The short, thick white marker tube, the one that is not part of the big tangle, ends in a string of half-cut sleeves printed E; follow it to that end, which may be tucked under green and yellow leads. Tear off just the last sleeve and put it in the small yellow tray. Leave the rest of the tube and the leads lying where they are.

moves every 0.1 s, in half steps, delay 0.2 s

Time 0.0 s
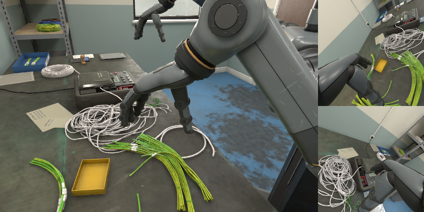C530 R489540459500600499409500541096t517487622i529606624m506607625r482607621e577517505 L499556329500600500592500461096t517513622i529394623m506393625r482393621e581569293

hold
Rt507504501i500503499m500501500
Rt537526501i501512494m500509498r500504499
Rt558556488i503527483m500525493r499513495
R500500500t549581467i504531477m500533487r497527485
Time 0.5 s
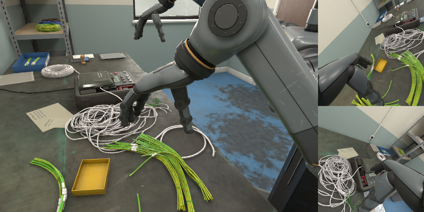C530 R489540459500600499409500541096t530495624i529610622m506610624r482608621e578517505 L499556329500600500592500461096t517513622i529394623m506393625r482393621e581569293

Rt510587454i503523481m500529484r497530480
Rt482563464m500520484
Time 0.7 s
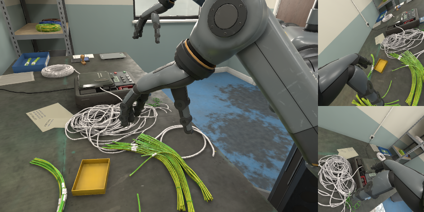C530 R489540459500600499409500541083t568525618i531623615m506625621r481616618e577517505 L499556329500600500592500461096t517513622i529394623m506393625r482393621e581569293

Rt481529484m500509491
Rt490508497m500501499
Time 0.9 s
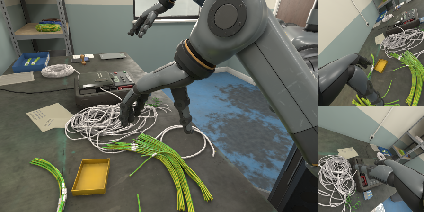C530 R489540459500600499409500541041t579584584i532636604m506645610r479638604e578517505 L499556329500600500592500461096t517513622i529394623m506393625r482393621e581569293

Rt495497507i500496503m500475517r501488510
Rt491489513i499488510m500419516r506441521
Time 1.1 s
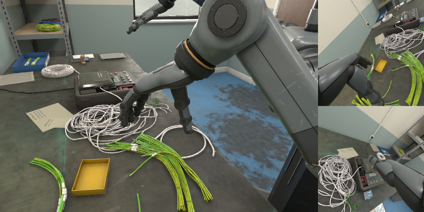C530 R489540459500600499409500541028t564599576i533637603m506650604r478642600e578517505 L499556329500600500592500461096t517513622i529394623m506393625r482393621e581569293

Rt483483516i498479514m500397475r509403492
Rt476482512i498484510m500426445r507416450
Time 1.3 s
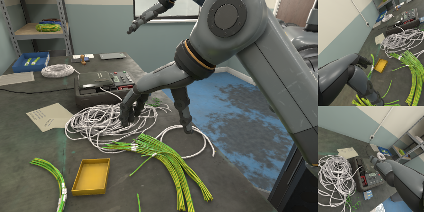C530 R489540459500600499409500541019t561598580i532633607m506633617r479633608e578517505 L499556329500600500592500461096t517513622i529394623m506393625r482393621e581569293

Rt483488506i499491504m500472452r502459441
Rt490495501i500498500
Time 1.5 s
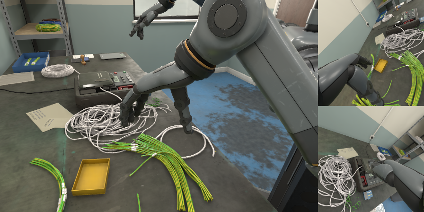C530 R489540459500600499409500541000t550587591i530617618m506551603r486557609e578517505 L499557329500600500592500461096t517513622i529394623m506393625r482393621e581569293

Rt497497500i500499500m500500493
Rt498498500i500501499m500501494r500500497
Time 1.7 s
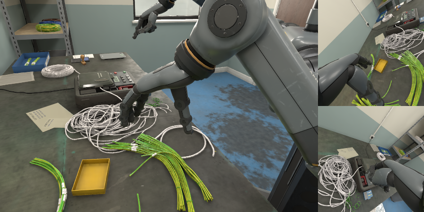C530 R489540459500600499409500541000t537579594i529610622m506540570r487537562e578517505 L499556329500600500592500461096t517513622i529394623m506393625r482393621e581569293

Lm500502500
Rm500500498 Lm500519499r501511501
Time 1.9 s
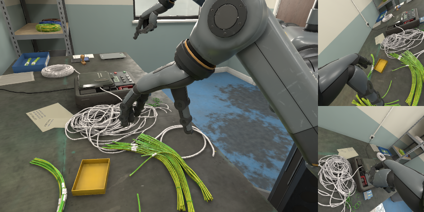C530 R489540459500600499409500541000t536578594i529607623m506540568r487537560e578517505 L499556329500600500592500461096t517513622i529394623m506393625r482393621e581569293

Lm500544486r504542495
Li500501500m500555464r505562468
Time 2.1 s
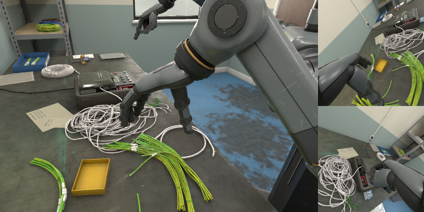C530 R489540459500600499409500541000t535577594i529607623m506541565r487537559e577517505 L499556329500600500592500461096t517513622i529394623m506395625r482394621e581569293

Lm500540458r503550450
Lm500517470r501522458
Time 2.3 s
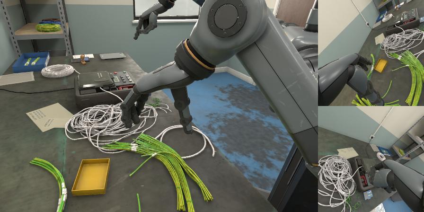C530 R489540459500600499409500541000t535577594i529607623m506541565r487537559e577517505 L499556329500600500592500461085t517513622i529394624m506428617r485424619e581569293

Lr500504480
Lm500501494r500501493
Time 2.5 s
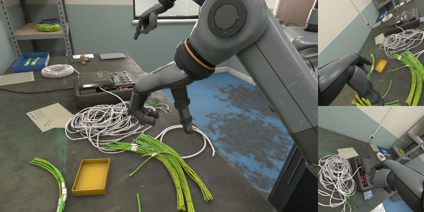C530 R489540459500600499409500541000t535577594i529607623m506541565r487537559e577517505 L499556329500600500592500461071t517513622i529395624m506455582r487460576e581569293

Lm500500496r500500495
R500500500 Lm500500497r500499496
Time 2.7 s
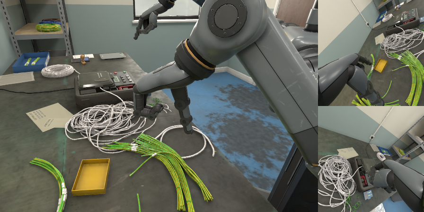C530 R489540459500600499409500541000t535577594i529607623m506541565r487537559e577517505 L499556329500600500592500461071t517513622i529395624m506456579r487460571e581569293

R493502495502498504500 Lr500499498
R482506486505496511500e497494494
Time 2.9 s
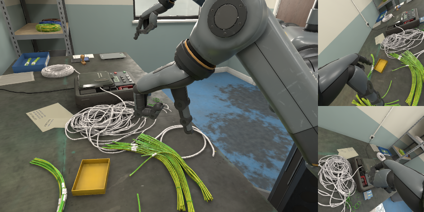C530 R489540459500600499409500541000t535577594i529607623m506541565r487537559e577517505 L499556329500600500592500461071t517513622i529395623m506456576r487460568e581569293

R469512477508494519500e497488490
R460516468511492525500e499484488
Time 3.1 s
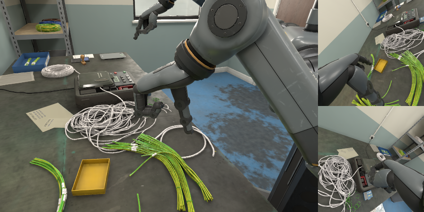C530 R488540458498600500408498540000t535577594i529607623m506541565r487537559e577516504 L499556330500600500592500461071t517513622i529395623m506456575r487460567e581569293

R455518459511486529500e496484484
R454522451512480533500e496482482
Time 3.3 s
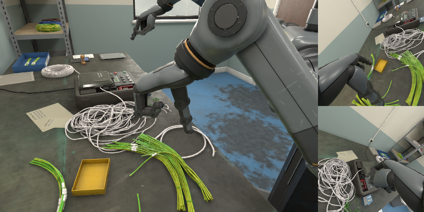C530 R482542455487599505408486536000t535577594i529607623m506541565r487537559e577515502 L499556329500600500592500461071t517513622i529395623m506456575r487460567e581569293

R455530441514472537500e496478480
R460536432514464537500e497474478
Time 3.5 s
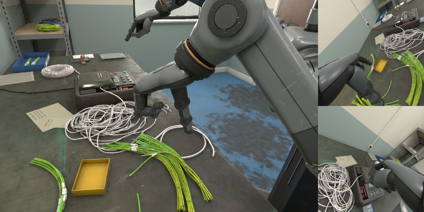C530 R478544451478597508408477531000t535577594i529607623m506541565r487537559e576513500 L499557329500600500592500461071t517513622i529395623m506456575r487460567e581570293

R471548425514456533500e497472474
R487560425513450527500e499472474
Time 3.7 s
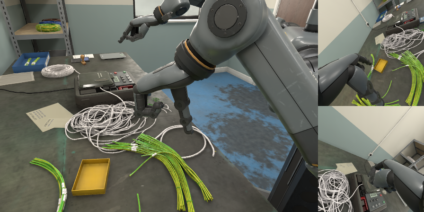C530 R472547444464593510409463519000t535577594i529607623m506541565r487537559e575510498 L499556329500600500592500461071t517513622i529395623m506456575r487460567e581569293

R504574429512446517500e501472476
R523588441511442507500e503470473
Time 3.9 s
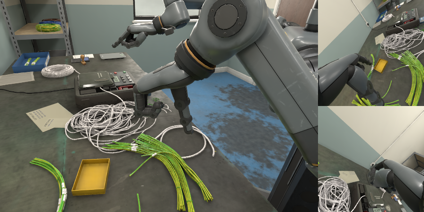C530 R469555434450586507413450495000t535577594i529607623m506541565r487537559e575507494 L499557329500600500592500461071t517513622i529395623m506456575r487460567e581569293

R543598457512440497500e505470475
R562606475513442486500e505472475
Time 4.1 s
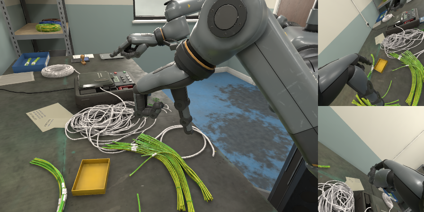C530 R471564426447585499418448475000t535577594i529607623m506541565r487537559e575504491 L499557329500600500592500461071t517513622i529395623m506456575r487460567e581570293

R574606498514448478500e505472475
R585602518513454470500e507472475
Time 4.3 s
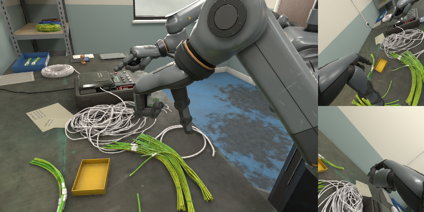C530 R475573423449586494423452459000t535577594i529607623m506541565r487537559e576501489 L499557329500600500592500461071t517513622i529395623m506456575r487460567e581570293

R587590536512462466500e507472475
R584578549514468466500e507474475
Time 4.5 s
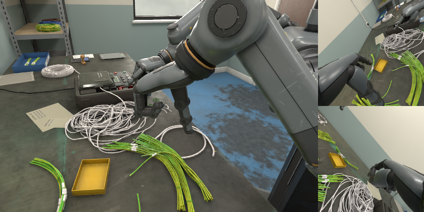C530 R484585423459591490428461442000t535577594i529607623m506541565r487537559e576498487 L499556329500600500592500461071t517513622i529395623m506456575r487460567e581570293

R579560553514476466500e507478477
R570546552512482468500e508480479
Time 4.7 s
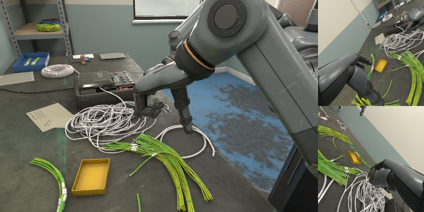C530 R494594428472595489433473431000t535577594i529607623m506541565r487537559e577495485 L499556329500600500592500461071t517513622i529395623m506456575r487460567e581569293

R555530544509488475500
R538520532506492483500
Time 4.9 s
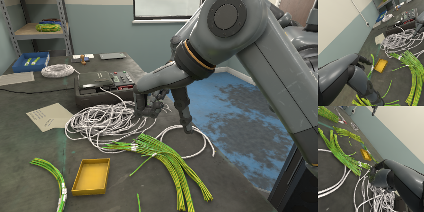C530 R504601434485599492437485424000t535577594i529607623m506541565r487537559e578493483 L499557329500600500592500461071t517513622i529395623m506456575r487460567e581570293

R518510518505496489500
R507502505
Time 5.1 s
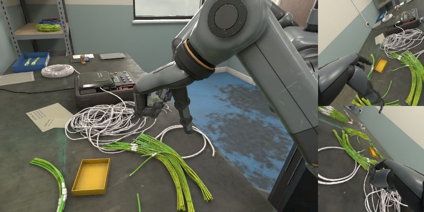C530 R510604439494600495439492421000t535577594i529607623m506541565r487537559e579492482 L499556329500600500592500461071t517513622i529395623m506456575r487460567e581570293

hold
hold
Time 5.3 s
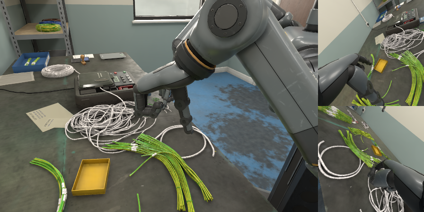C530 R511605440497600496440495420000t535577594i529607623m506541565r487537559e579492481 L499556330500600500592500461071t517513622i529395623m506456575r487460567e581570293

hold
R498504500 L500510518t500497501i499508502
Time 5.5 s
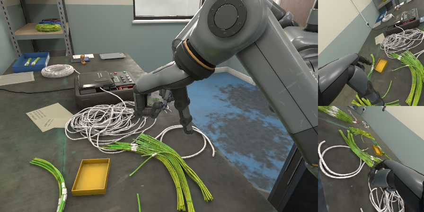C530 R511605440497600496440495420000t535577594i529607623m506541565r487537559e579492481 L499557329500600500592500461071t517513622i529395623m506456575r487460567e581570293

R500506500 L498522538500502500500t500492502i499514502
R500508500e496504496 L498534555t500488501i499515498
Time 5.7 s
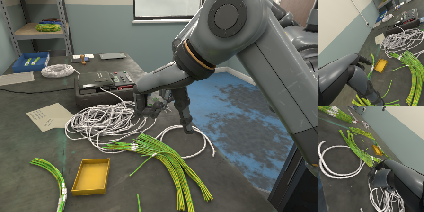C530 R511605440497600496440495420000t535577594i529607623m506541565r487537559e578492481 L499557330500600500592500461071t517513622i529395624m506456575r487460567e581570293

R500510500e493504495 L498544567500504500500t500489501i499511495
R500510500e494506499 L497550575t500490497i499510488
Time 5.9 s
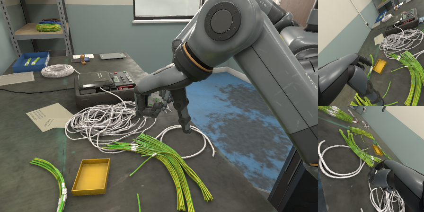C530 R511606440497600496440495420000t535577594i529607623m506541565r487537559e578493481 L499561337500600500592500460056t517505624i528409625m506456575r487460567e581570293

R500510500e494508503 L497552583500504500500t500489491i499511487
R500512500e494510505 L498554585500504500500t500487485i499510490
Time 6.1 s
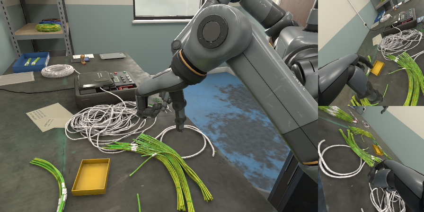C530 R511607440497600496440495420000t535577594i529607623m506541565r487537559e577493480 L498565343500600499591500459048t517500624i527414621m506456575r487460567e581570293

R500512500e494510505 L498554585502504500500t500489487i499510495
R500514500e494512505 L498554585502504502500t500490493i499509499e477472495
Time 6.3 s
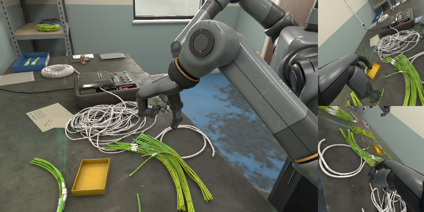C530 R511608440497600496440495420000t535577594i529607623m506541565r487537559e577494481 L498573354500600499590499457032t517489615i527424610m506456575r487460567e579569293

R500514500e494512503 L496554585500504502500t500491498i499511500e476412481
R500514500e494510501 L496556585500504500500t500489499i499505500e462388484
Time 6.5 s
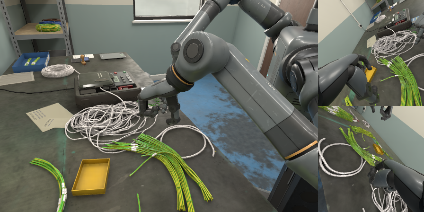C530 R511610440497600496439495421000t535577594i529607623m506541565r487537559e576495481 L498577362500600500590500456025t517484609i526428609m506456575r487460567e577566292

R500512500e494508499 L497556583502504500500t500491499i500504499e446410504
R500512500498500500500e494508499 L496548573t500497500
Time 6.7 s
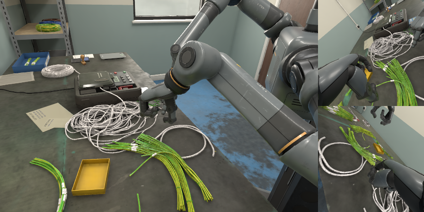C530 R511611440497600496440495421000t535577594i529607623m506541565r487537559e575497481 L497583371500600499589500454016t517478608i526435609m506456575r487460567e572553291

R500510500e496506498 L495538561502502502500t500501499i499506498m500500498r500500499
R500508502 L496536555t500503500i500501501m500500499r500501500e447468526
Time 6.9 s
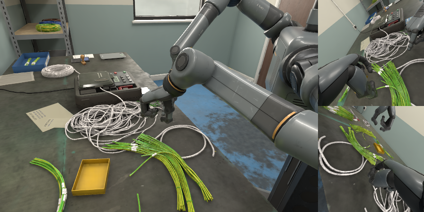C530 R511613440497600496440495421000t535577594i529607623m506541565r487537559e575497481 L497589380500600499588499453010t517472608i526436609m506456575r487460567e566545292

R500506502e498504504 L496536555502502500500t500497500r500500501e447534526
R500506500e496504502 L495538561502504500500t500497499i500501499r500499500e447594532
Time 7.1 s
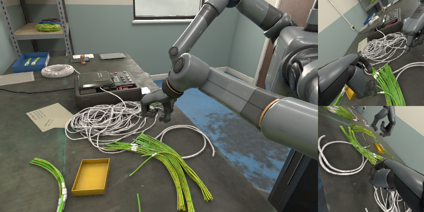C530 R511614440497600495440494421000t535577594i529607623m506541565r487537559e574498481 L497595388500600499588500452010t517474607i525439608m506456574r487460566e560540295

R500508500e496504500 L495548563t500499500i500499500m500500501r500499500e454604539
R500510500 L496566557500504500500t500500499i500501500
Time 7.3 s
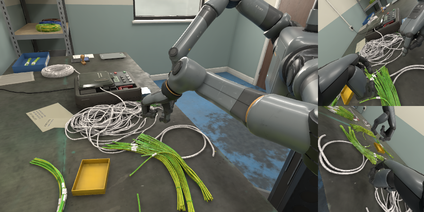C530 R511614440497600495440494421000t535577594i529607623m506541565r487537559e574499481 L497597393500600500587500452009t517472608i525438609m506456574r487460567e554550299

R500508500 L499576544t500499501i500498501
R500506500 L503576524i500499500
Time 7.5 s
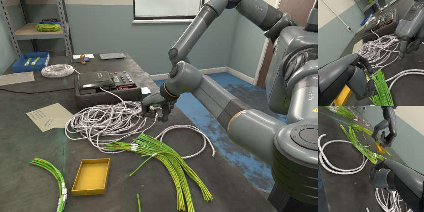C530 R511615440497600495440494420000t535577594i529607623m506541565r487537559e573499481 L496604400500600500587500451008t517472607i525439608m506456575r487459567e550560304

R500506500 L503566508
R502504498 L502550500t500499500
